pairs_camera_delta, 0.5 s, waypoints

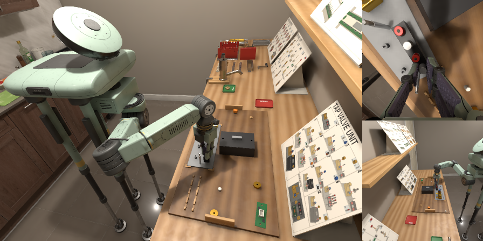R 112 141 884, 12 79 60, 71 35 -61, 16. Base. Camera 727, -12 -79 -60

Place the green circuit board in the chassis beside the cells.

position x=-1 y=-21 z=-23 rotation rx=+0.1 ry=+0.0 rz=-0.1 grip=+18 | base forward=+0 left=+0 turn_left=+0.0
